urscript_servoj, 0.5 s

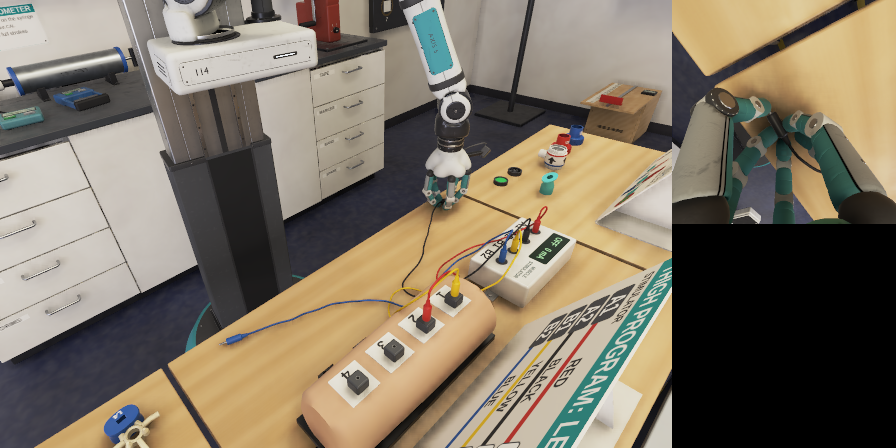R joints -52 68 89 2 22 119, 393 425 16, 0 2 -100, 36 -93 -2, 34, tips 0 -36 146, 10 -3 146, 12 17 146, -11 15 146, -14 -4 148. Torso joints 861. Base. Camera 1012 -244 581, -71 40 -58, 52 85 -6
servoj([-0.8995, 1.1812, 1.5597, 0.0336, 0.3873, 2.0725])
rq_move(200)
set_thumb([0.000, -0.036, 0.146])
set_index([0.010, -0.003, 0.146])
set_middle([0.012, 0.017, 0.146])
set_ring([-0.011, 0.015, 0.146])
set_little([-0.014, -0.004, 0.148])
set_torso([0.861])
set_base([0.000, 0.000, 0.0000])

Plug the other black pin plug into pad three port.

servoj([-0.8992, 1.1049, 1.6142, 0.0290, 0.4069, 2.0766])
rq_move(197)
set_thumb([0.000, -0.036, 0.147])
set_index([0.004, -0.002, 0.143])
set_ring([-0.012, 0.017, 0.147])
set_little([-0.008, -0.003, 0.146])
set_base([0.000, 0.000, -0.0001])
